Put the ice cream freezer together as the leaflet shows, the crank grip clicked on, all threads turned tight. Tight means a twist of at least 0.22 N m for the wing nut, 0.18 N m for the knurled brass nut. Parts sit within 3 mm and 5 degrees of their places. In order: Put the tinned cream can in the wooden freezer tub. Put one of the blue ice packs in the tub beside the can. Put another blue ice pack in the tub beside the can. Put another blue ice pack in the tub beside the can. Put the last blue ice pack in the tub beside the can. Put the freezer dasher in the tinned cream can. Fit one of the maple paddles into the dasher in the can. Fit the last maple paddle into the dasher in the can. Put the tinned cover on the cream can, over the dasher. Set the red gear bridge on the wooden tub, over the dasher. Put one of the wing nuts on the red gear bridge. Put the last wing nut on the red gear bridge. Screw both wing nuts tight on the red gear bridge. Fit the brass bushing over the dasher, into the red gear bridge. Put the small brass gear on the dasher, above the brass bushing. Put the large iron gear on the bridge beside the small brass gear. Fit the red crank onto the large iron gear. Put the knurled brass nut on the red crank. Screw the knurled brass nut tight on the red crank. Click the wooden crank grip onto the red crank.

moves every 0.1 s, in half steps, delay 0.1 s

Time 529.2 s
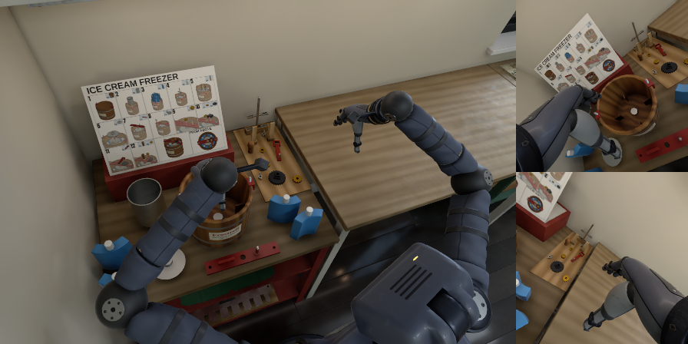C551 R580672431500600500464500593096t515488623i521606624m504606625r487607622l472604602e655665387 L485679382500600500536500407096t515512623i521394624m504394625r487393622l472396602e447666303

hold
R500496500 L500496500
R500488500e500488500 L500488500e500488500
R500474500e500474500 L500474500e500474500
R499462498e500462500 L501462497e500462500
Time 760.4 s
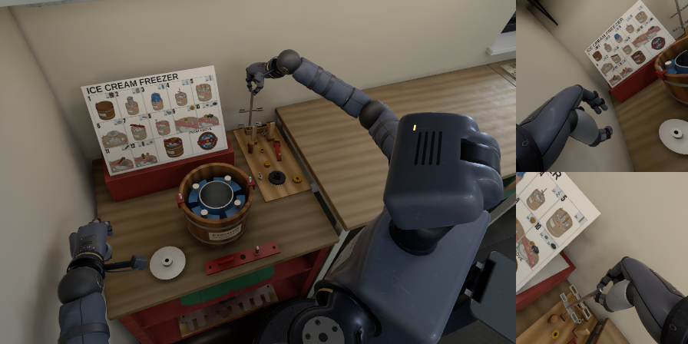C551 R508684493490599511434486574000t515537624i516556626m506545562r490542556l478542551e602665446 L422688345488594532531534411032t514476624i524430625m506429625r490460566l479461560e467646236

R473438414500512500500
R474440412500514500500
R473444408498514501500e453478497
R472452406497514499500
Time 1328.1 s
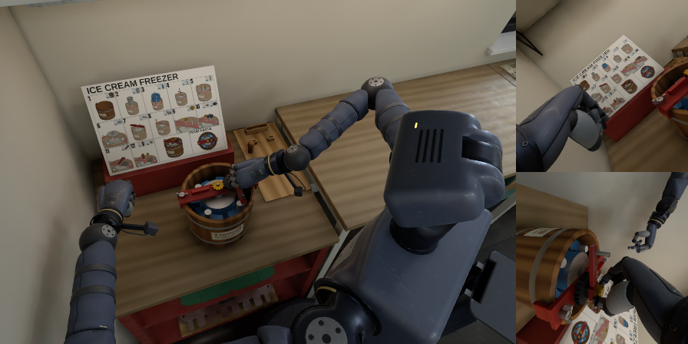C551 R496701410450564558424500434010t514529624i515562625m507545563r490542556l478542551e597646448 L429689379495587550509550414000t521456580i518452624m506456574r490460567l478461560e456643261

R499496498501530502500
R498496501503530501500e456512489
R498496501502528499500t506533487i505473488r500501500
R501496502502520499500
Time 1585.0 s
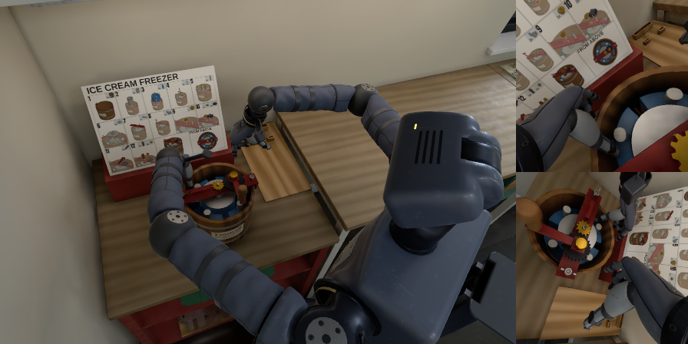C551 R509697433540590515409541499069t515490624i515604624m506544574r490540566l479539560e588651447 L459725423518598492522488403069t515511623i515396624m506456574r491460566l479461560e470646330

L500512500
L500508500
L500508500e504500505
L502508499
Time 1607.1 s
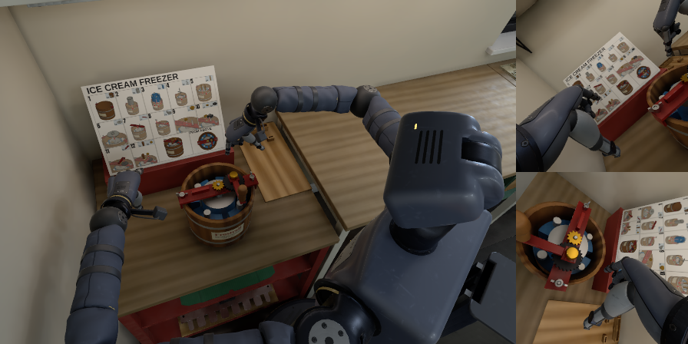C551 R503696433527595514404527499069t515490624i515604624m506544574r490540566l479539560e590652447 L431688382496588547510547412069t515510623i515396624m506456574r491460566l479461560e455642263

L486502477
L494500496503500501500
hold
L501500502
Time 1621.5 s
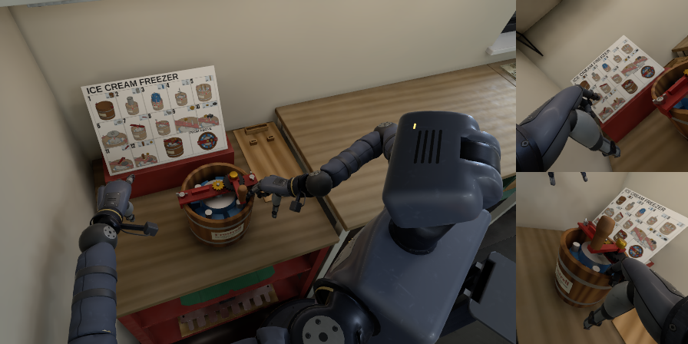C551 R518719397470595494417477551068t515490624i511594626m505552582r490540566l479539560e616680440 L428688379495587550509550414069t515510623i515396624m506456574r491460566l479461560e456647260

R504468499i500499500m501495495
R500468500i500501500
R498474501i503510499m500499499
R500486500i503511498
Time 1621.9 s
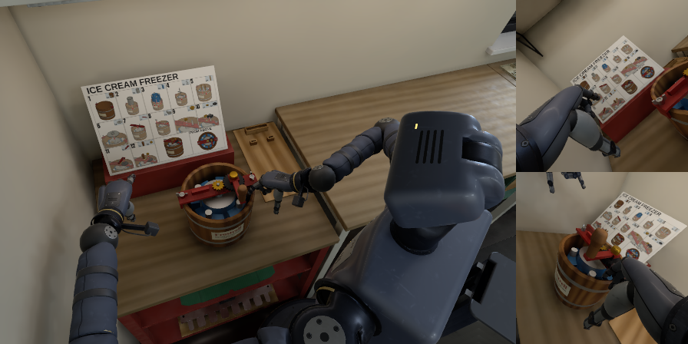C551 R518713397470595494417477551063t515490624i511592627m506544575r490540566l479539560e615677441 L429688379495587550509550414069t515510623i515396624m506456574r491460566l479461560e456646260

Ri503509498
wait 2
Ri500503499
Ri500503499
hold
R500500500
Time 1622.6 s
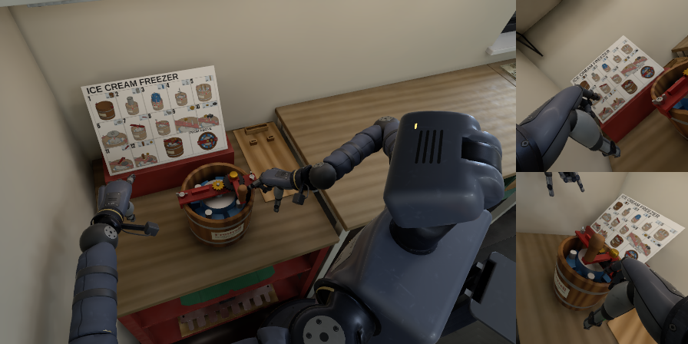C551 R518711397470595494417477551068t515490624i515602625m506544574r490540566l479539560e615676441 L429688379495587550509550414069t515510623i515396624m506456574r491460566l479461560e456647260

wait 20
R500476500
R499452503501498497500
R492440513501492491500
R486440526502486482500
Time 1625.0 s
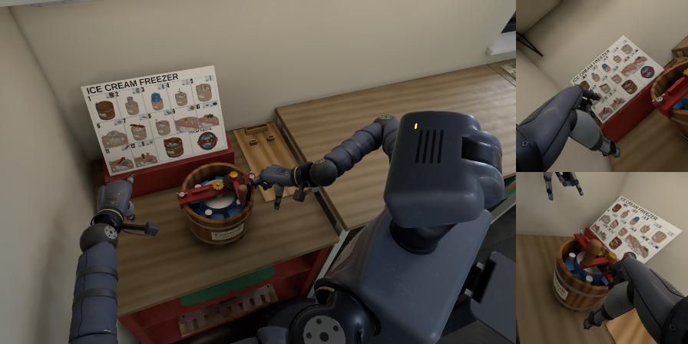C551 R518706398470595494417477550068t515490624i515602625m506544574r490540566l479539560e613674442 L429688379495587550509550414069t515510623i515396624m506456574r491460566l479461560e456647260

R482442535504480475500e474432523
R479448539506478473500
R477458544506478475500
R476470548504478475500
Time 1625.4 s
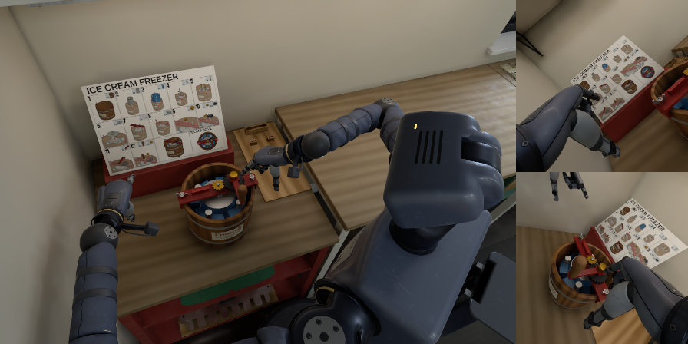C551 R515694405487599494408490538068t515490624i515602625m506544574r490540566l479539560e608661447 L429688379495587550509550414069t515510623i515396624m506456574r491460566l479461560e456647260

R474486553505478477500
R473502558508480478500
R474512555510478480500
R475516551512476479500
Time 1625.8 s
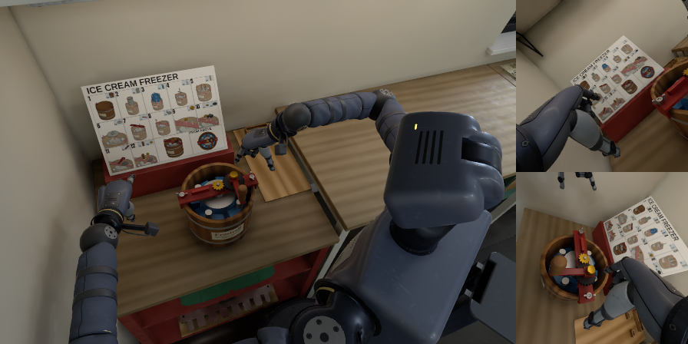C551 R510690416505600497403505523068t515490624i515602625m506544574r490540566l479539560e602655448 L429688379495587550509550414069t515510623i515396624m506456574r491460566l479461560e456647260

R473516551514476478500
R474518553514476478500
R476518548511478482500
R482516540509482484500
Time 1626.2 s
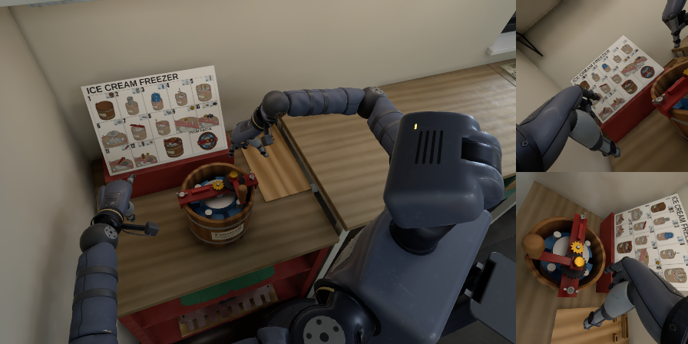C551 R504694429522597510403522505068t515490624i515602625m506544574r490540566l479539560e592653447 L429688379495587550509550414069t515510623i515396624m506456574r491460566l479461560e456647260

R491508524506490492500
R498502507503496497500
hold
hold
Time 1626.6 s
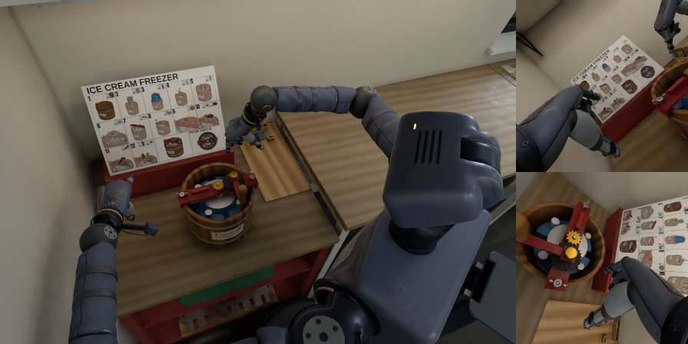C551 R503696434527595514404528499068t515490624i515602625m506544574r490540566l479539560e590653447 L429688379495587550509550414069t515510623i515396624m506456574r491460566l479461560e456647260

hold
hold
hold
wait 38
L505504528492500496500
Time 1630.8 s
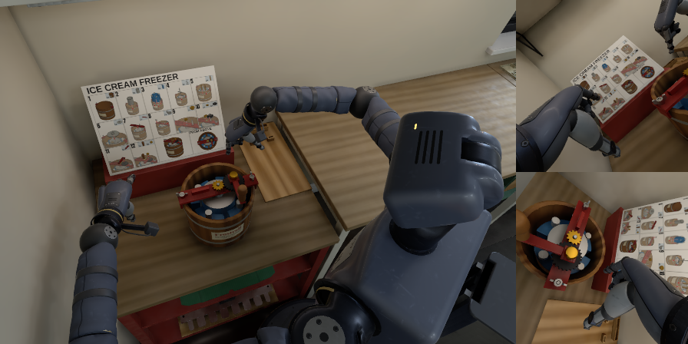C551 R503696434527595515404528499068t515490624i515602625m506544574r490540566l479539560e590653447 L429688379495587550509550414069t515510623i515396624m506456574r491460566l479461560e456647260

L512510559484498491500e482458572
L519514588477496487500e484442609
L520516603472496486500e493444629
L528520607468496486500e504460644
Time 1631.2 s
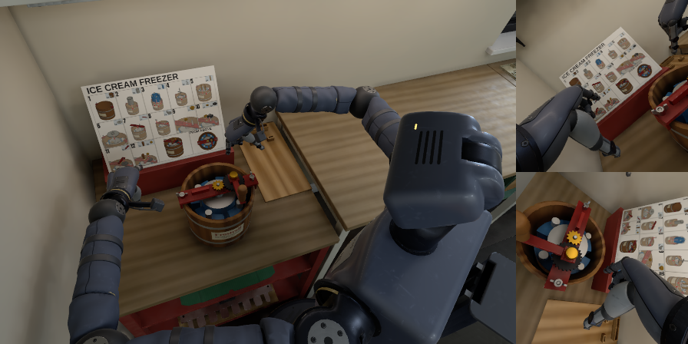C551 R503696434527595515404528499068t515490624i515602625m506544574r490540566l479539560e590653447 L433692395502593536514535407069t515510623i515396624m506456574r491460566l479461560e454637281

L535526602465496484500e519472645
R499498498 L547534590467494484500e529484636
L560538579471492482500
L572548564471492482500
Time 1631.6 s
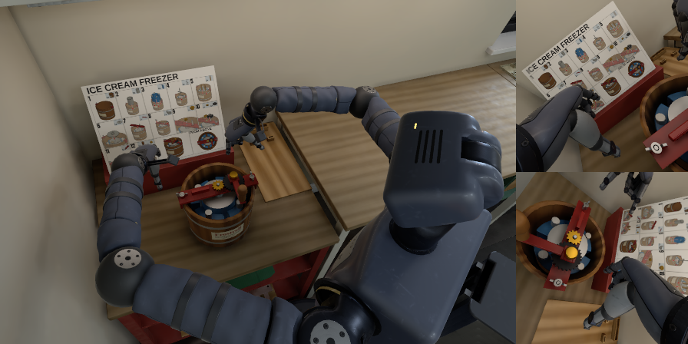C551 R503696434527595515404528499068t515490624i515602625m506544574r490540566l479539560e590653447 L443699414514598512521509403069t515510623i515396624m506456574r491460566l479461560e459634310

L578552550471492484500
L567544536477494487500
L548532524484496491500
L525516513492498494500
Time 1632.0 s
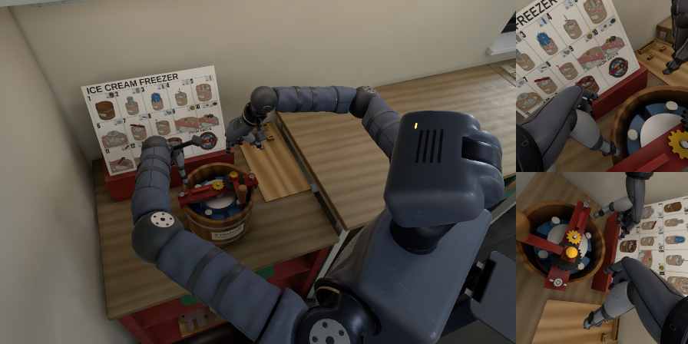C551 R503696434527595515404528499068t515490624i515602625m506544574r490540566l479539560e590653447 L458708422524597496525490404069t515510623i515396624m506456574r491460566l479461560e467638325

hold
hold
hold
hold
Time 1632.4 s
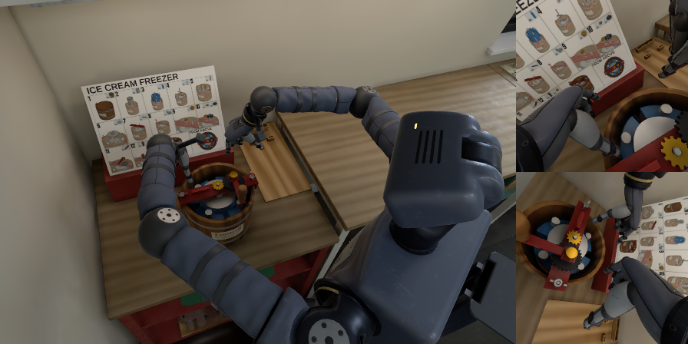C551 R503696434527595515404528499068t515490624i515602625m506544574r490540566l479539560e590653447 L459709422525597495525488404069t515510623i515396624m506456574r491460566l479461560e468638327

L500500500
hold
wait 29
L500514500
L500530500
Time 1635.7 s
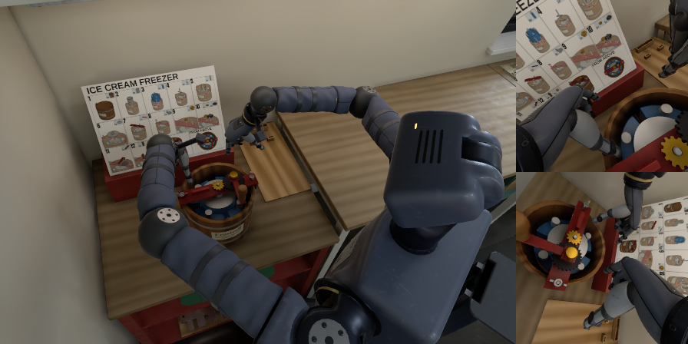C551 R503696434527595515404528499068t515490624i515602625m506544574r490540566l479539560e590653447 L458709422525597495525488404069t515510623i515396624m506456574r491460566l479461560e467638326

L499538498e501518504
L497538497e503518503
L499538496e503520503
L499536498
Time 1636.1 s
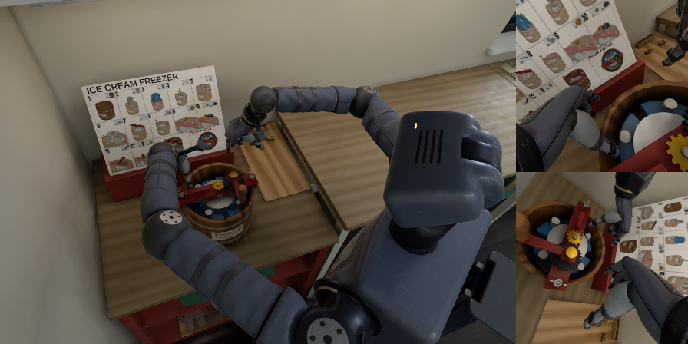C551 R503696434527595515404528499068t515490624i515602625m506544574r490540566l479539560e590653447 L458717422525597495525488404069t515510623i515396624m506456574r491460566l479461560e468642327

L500532500
L503526501
L504522501
L504516501
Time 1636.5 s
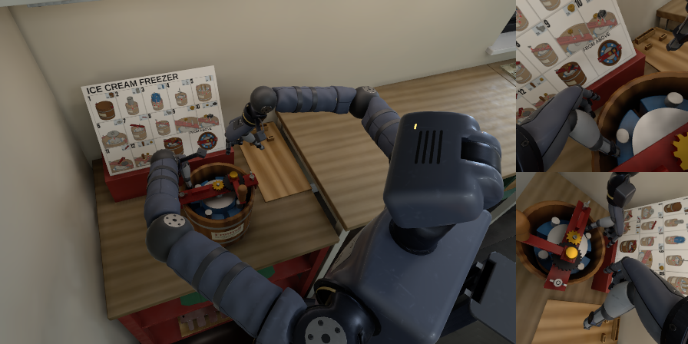C551 R503696434527595515404528499068t515490624i515602625m506544574r490540566l479539560e590653447 L459724422525597495525488404069t515510623i515396624m506456574r491460566l479461560e469648329

L503512501
L500510500
hold
L500500500
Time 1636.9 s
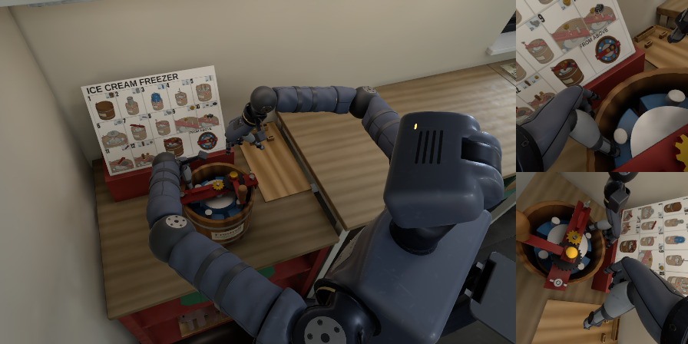C551 R503696434527595515404528499068t515490624i515602625m506544574r490540566l479539560e590653447 L459726422525597495525488404069t515510623i515396624m506456574r491460566l479461560e470649329

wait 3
Lt499500500
hold
hold
L500504500
L500506500
L500508500t500499499
